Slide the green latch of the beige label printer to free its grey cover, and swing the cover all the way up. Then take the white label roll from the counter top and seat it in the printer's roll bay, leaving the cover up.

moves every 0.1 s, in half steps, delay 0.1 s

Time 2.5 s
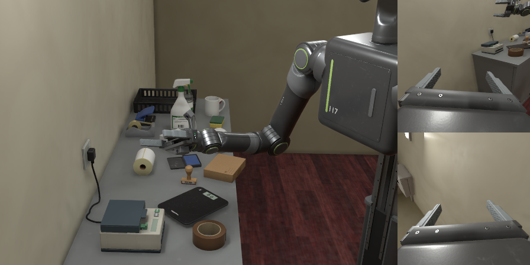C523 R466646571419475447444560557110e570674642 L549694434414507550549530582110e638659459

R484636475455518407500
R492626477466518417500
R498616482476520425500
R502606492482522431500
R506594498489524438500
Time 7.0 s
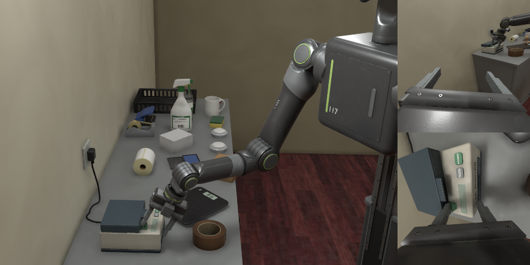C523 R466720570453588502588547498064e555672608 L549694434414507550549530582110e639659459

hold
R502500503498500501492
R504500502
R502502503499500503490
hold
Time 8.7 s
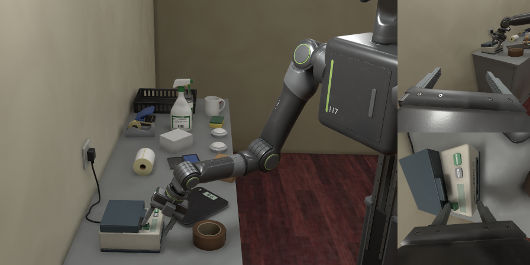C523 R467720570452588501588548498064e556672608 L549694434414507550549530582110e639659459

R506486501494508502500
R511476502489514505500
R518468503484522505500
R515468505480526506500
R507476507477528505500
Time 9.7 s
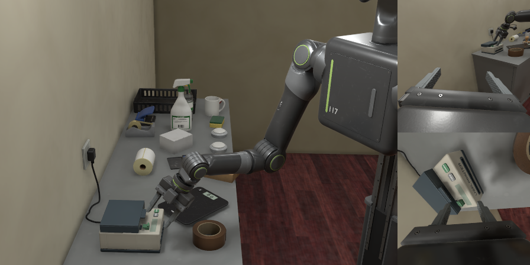C523 R469711572445584497574547452064e561675612 L549694434414507550549530582110e638659459

R494494513477528505500
R494496513477530505500
R495496515480530506500
R494496513478528507500
R494496513478528507500
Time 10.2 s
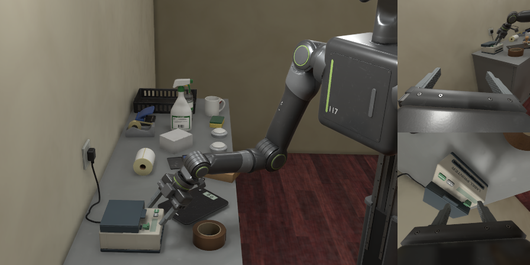C523 R467710575440580496555537425064e563675615 L549694434414507550549530582110e639659459

R492496514478530507500
R494494516478530507500
R495496515479528504500
R494496513479528504500
R494496513478530507500
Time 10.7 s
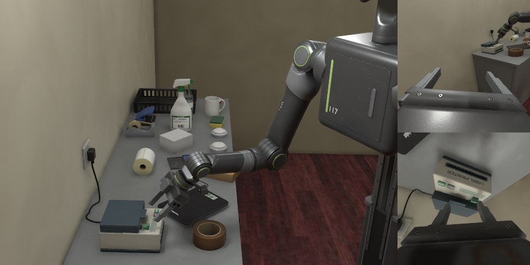C523 R465709578434575497529522407064e564676618 L549694434414507550549530582110e638659459

R495496515478530507500
R491500513480526506500
R485506510482524505500
R483514506486518504500
R482518505492510503500
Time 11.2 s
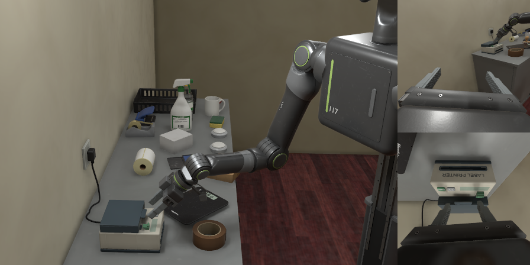C523 R463710581430572501503504400064e564676618 L549694434414507550549530582110e638659459

R483516504
R488512503500502500483
R494506502
hold
R501500502
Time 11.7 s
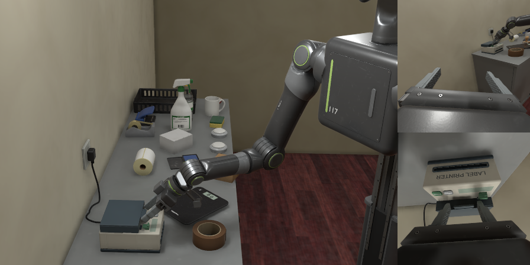C523 R458714581429571502497500400064e561675617 L549694434414507550549530582110e639659459

hold
hold
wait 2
R499492503
R498482504
R492464503
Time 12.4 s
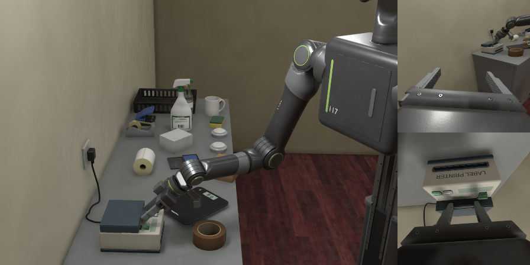C523 R458713581430571502497500400050e561675617 L549694434414507550549530582110e638659459

R485450502499500498500
R476440503
R466434503500500500500
R457438504502500499500
R452442502501500497500
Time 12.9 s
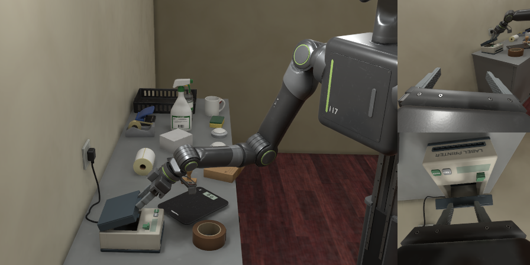C523 R454701581431573502497500400050e554672618 L549694434414507550549530582110e639659459

R446448504499500498500
R440454503499500498500
R437464505
R434470504501498497500
R434480504
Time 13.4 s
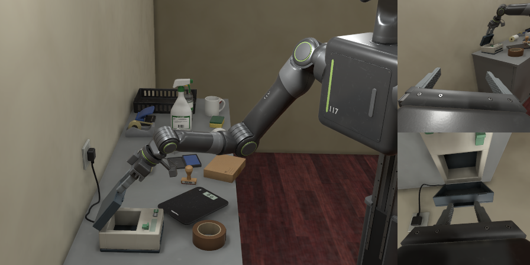C523 R439688582433575502497500400050e537662617 L549694434414507550549530582110e638659459

R434488504500500500500
R446496504500500500500
R457500504500500500500
R464504504500500500500
R471504502
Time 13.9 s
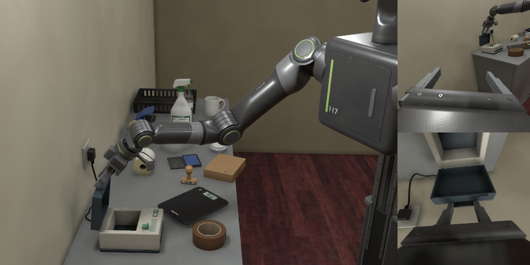C523 R422685582435576501498500400050e524650613 L549694434414507550549530582110e638659459

R481504503500500500500
R487504501500500500516
R492502503
R497502502
hold
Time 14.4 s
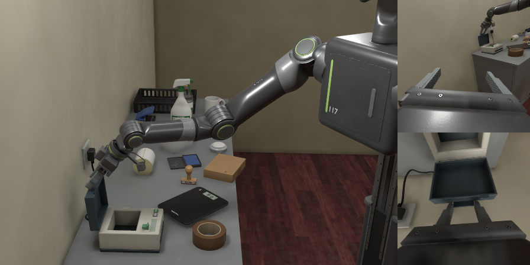C523 R417686582436577502498500400057e520644610 L549694434414507550549530582110e639659459

hold
hold
hold
hold
hold
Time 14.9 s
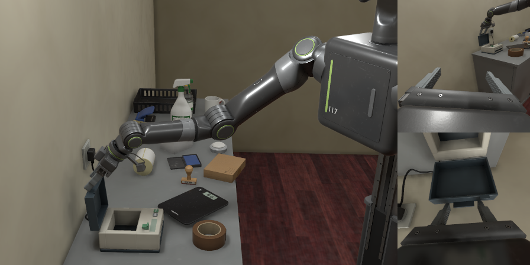C523 R416686582436577502498500400066e520644610 L549694434414507550549530582110e639660459

hold
hold
R506496501
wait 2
R501498502
hold
R504496502
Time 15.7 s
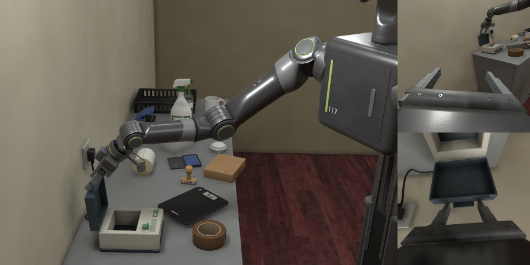C523 R416686582436577502498500400066e520644610 L549694434414507550549530582110e639660459

R511488502
R520478509500500500540
R530476533499500498540
R535478563499500498540
R530490588501500497540
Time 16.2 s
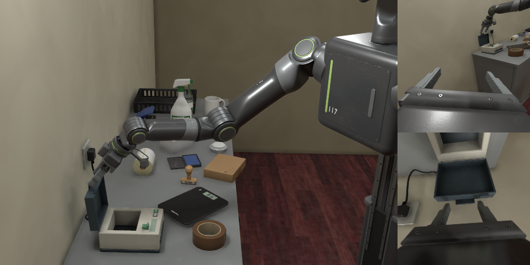C523 R420683585436577501498500400066e522648614 L549694434414507550549530582110e639660459

R524502601501500497534
R520508606
R521506608499500498500
R523504606
R524502605501500497500
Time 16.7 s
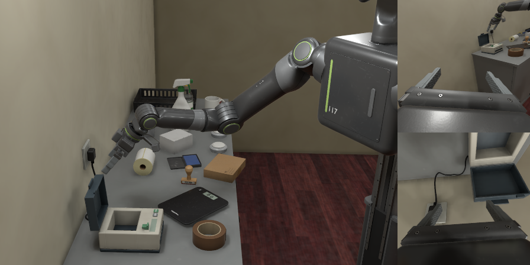C523 R427683611438578501498500400110e528650638 L549694434414507550549530582110e639659459

R526500604
R528498603501502497500
R529496602
R529494602498500497500
R530494604500500496500
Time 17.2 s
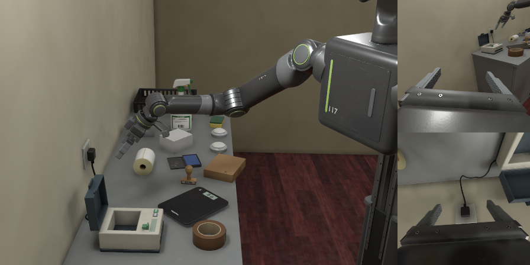C523 R433683640439579502497500400110e536644662 L549694434414507550549530582110e639659459

R532494603
R534494602
R532492603501500497500
R532492603
R533492600499500498500
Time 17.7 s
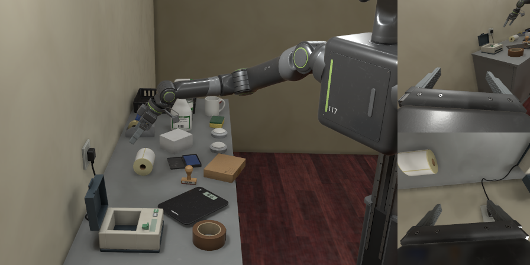C523 R441682669442581502497500400110e545631682 L549694434414507550549530582110e638659459

R533492600499500498500
R533492600501500497500
R531492594
R528492584501502497500
R520494561
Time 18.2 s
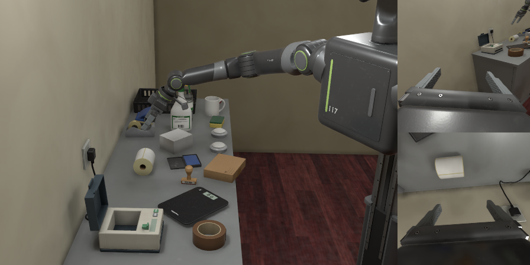C523 R449680696443582501497500400110e552617692 L549694434414507550549530582110e638659459

R514496536
R508498516
hold
hold
hold
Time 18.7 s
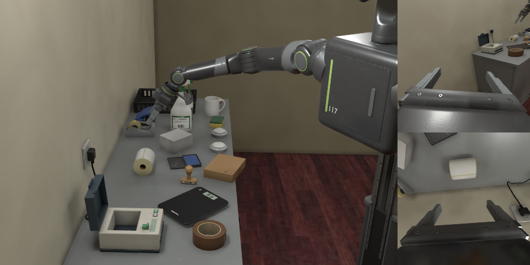C523 R452680706444583502496500400110e553615693 L549694434414507550549530582110e638659459

hold
R505496497
R506496494
hold
hold
R503498501
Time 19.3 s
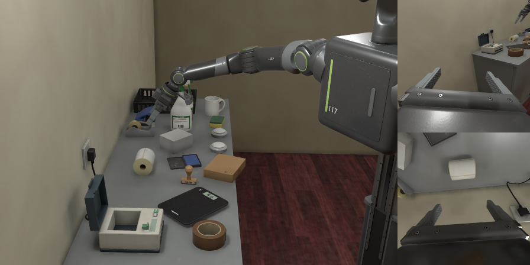C523 R452680705444583502496500400110e553614694 L549694434414507550549530582110e638659459

hold
R503502498 L503502501
R503510498e496518498 L503512501e494512499
R504524500e496532498 L502526499e494528499
R504538500e496544498 L502540499e493538500
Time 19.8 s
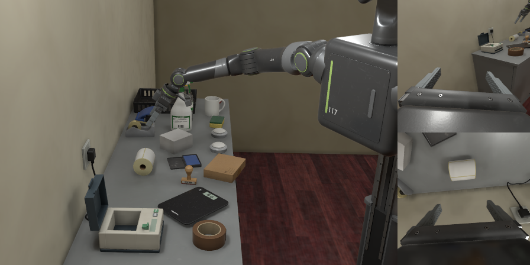C523 R452682705444583502496500400110e553616693 L549696434414507550549530582110e638660459

R503548501e497552495 L502550499e487538499
R503546501e496552493 L503548501e487540499
R502538499e496546498 L503540501e494538499
R503534498e496542498 L504538500e497538499
R504534500e496542498 L504538500e497540499
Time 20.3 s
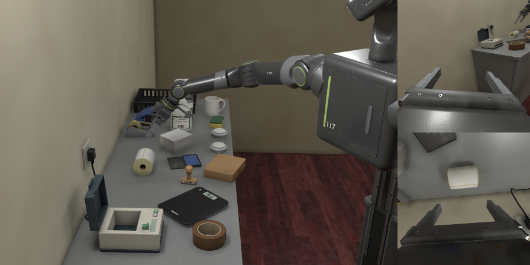C523 R452695705444583502496500400110e553628693 L549708434414507550549530582110e637671459

R504536500e496544498 L504538500e494540499
R503538501e496544498 L502538499e494538499
R502538499e496544498 L502538499e494538499
R503536498e496542498 L503538501e497540499
R503530498e497538499 L503532501e502540499
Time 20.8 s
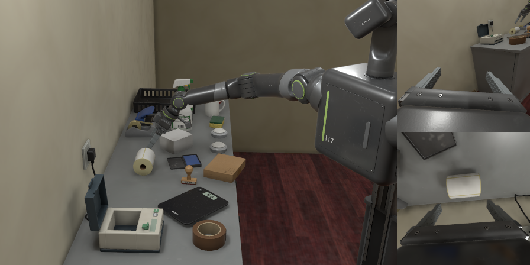C523 R452706705444583502496500400110e553639693 L549720434414507550549530582110e637682459

R504518500e498528501 L504522500e506536498
R504506500 Le503520498
L502500499
hold
hold
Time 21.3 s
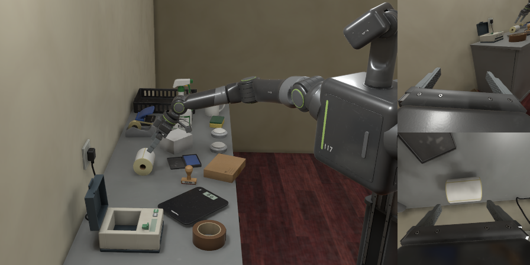C523 R452710705444583502496500400110e553644694 L549724434414507550549530582110e638689459

hold
R494506499
R487516499500498500500
R482524497
R479528497
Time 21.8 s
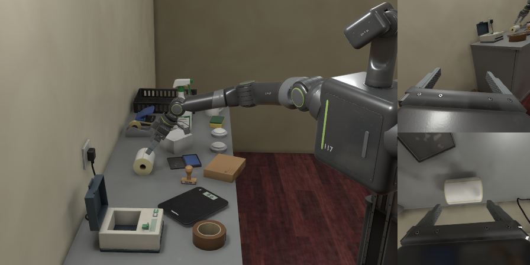C523 R450712705444583502497500400110e551647692 L549724434414507550549530582110e638689459

R482526497
R486522500
R490516499
R494512499500500500490
R497506499
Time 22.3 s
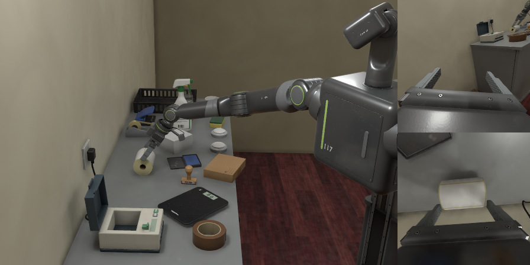C523 R445719705444583501497500400110e545655684 L549724434414507550549530582110e638689459

R500502500
hold
hold
L503498501
R503498498500500500495
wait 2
R503484498
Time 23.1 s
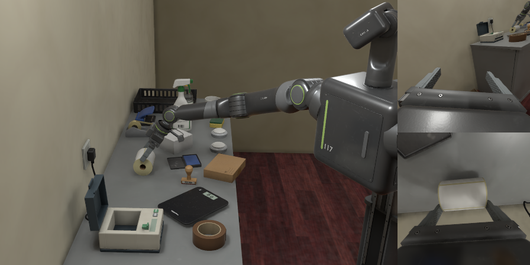C523 R445720705444583501497500400104e543656683 L549724434414507550549530582110e638689459

R503468498
R503440501
R504418500
R504406491
R503408479
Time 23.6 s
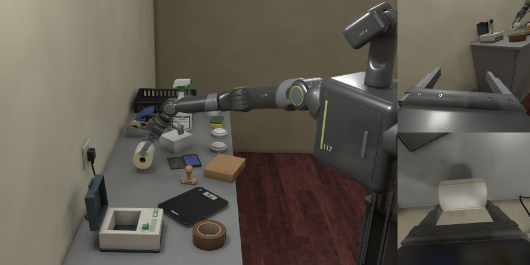C523 R445710705445583501497500400104e546649688 L549724434414507550549530582110e638689459

R503420456
R502436432
R501458412
R502478402
R500492396
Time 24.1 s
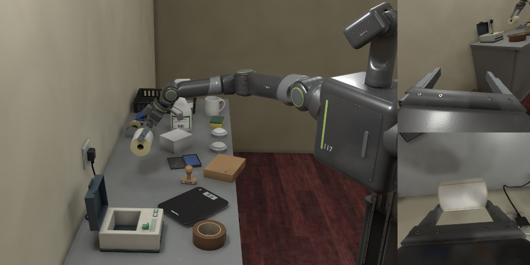C523 R444692690445583502497500400104e548636693 L549724434414507550549530582110e638689459

R500496396
R501496393
R502494395
R502494395
R501496393
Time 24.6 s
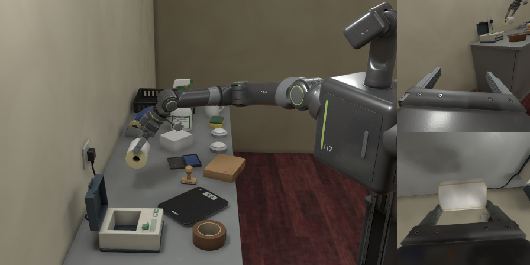C523 R444691662445583502497500400104e543648687 L549724434414507550549530582110e638689459

R501496393
R502496395
R502496395
R501496393
R502494395
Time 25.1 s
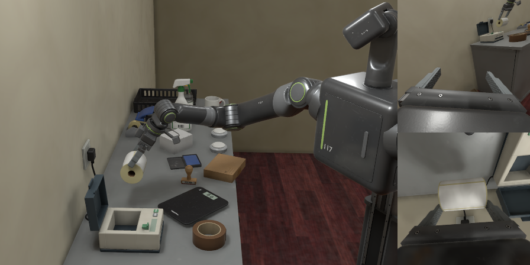C523 R443691633445583502497500400104e534665668 L549724434414507550549530582110e638689459

R502494395
R502496395
R502496395498498501500
R502496395
R502500399
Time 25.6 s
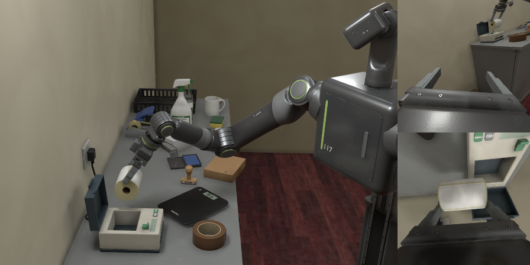C523 R442691603445583501498500400104e527678641 L549724434414507550549530582110e639689459

R501512412
R502524428
R502528458
R502522485
R503514501
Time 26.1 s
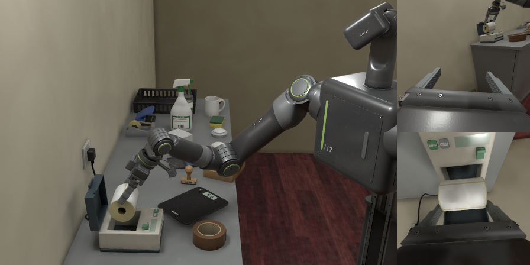C523 R442696582444583501498500400104e527683619 L549724434414507550549530582110e639690459

R502504503
hold
hold
R503496501501500502500
hold
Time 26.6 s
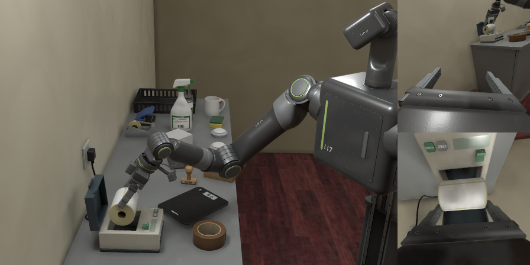C523 R442698581444583501498500400104e528684618 L549724434414507550549530582110e639690459

hold
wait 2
R502496503
R500496504
hold
hold
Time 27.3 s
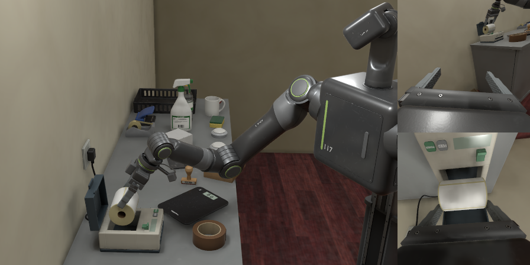C523 R442698582444583501498500400104e528684618 L549724434414507550549530582110e639690459

hold
R502506503
R500520504500502500500
R500536504
R501544502
R501548502
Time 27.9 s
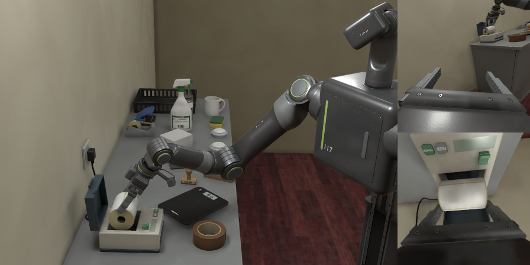C523 R441705582444583502497500400104e529685618 L549724434414507550549530582110e639690459

R503544501
R504536502
R504528502
R503520501
R503514501
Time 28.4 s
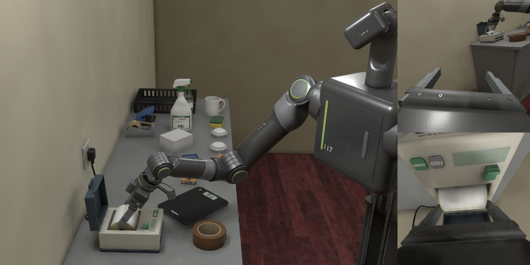C523 R441716582444583502497500400104e533689618 L549724434414507550549530582110e639690459

hold
R502500503
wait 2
R501500502500500500510
R501498502
hold
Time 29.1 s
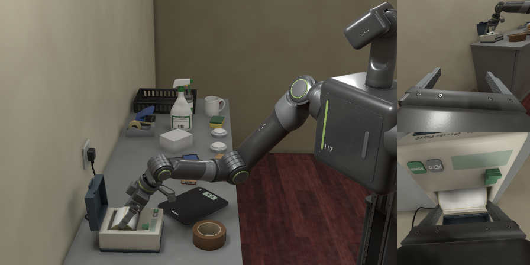C523 R441717582444583502497500400104e534689618 L549724434414507550549530582110e639689459

hold
hold
R501496502
R504490502
R507478503
R513462501
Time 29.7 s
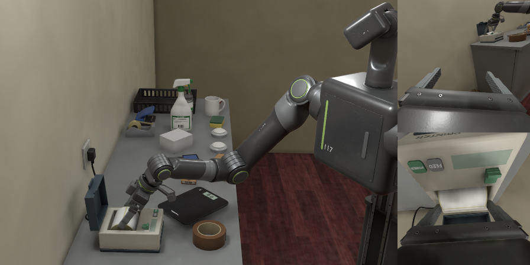C523 R442716582444583502497500400110e534689618 L549724434414507550549530582110e639689459

R522448500
R533440500
R545436500
R546440502
R542448502
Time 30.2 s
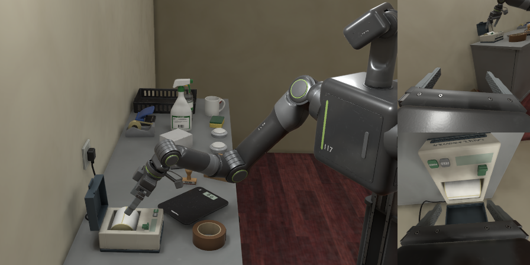C523 R449702582444583501497500400110e533689620 L549724434414507550549530582110e639689459

R529464501
R517480501
R508490502
hold
R501496502
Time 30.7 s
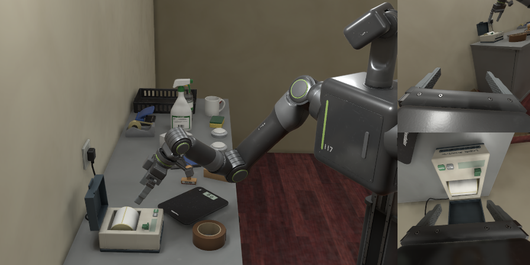C523 R455694582444583502497500400110e533689620 L549724434414507550549530582110e638689459

hold
hold
hold
hold
hold
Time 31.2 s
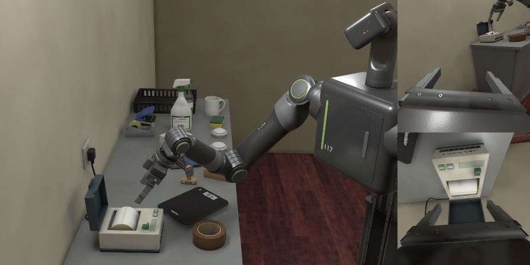C523 R455694582444583502497500400110e533689620 L549724434414507550549530582110e639689459

hold
hold
hold
hold
hold
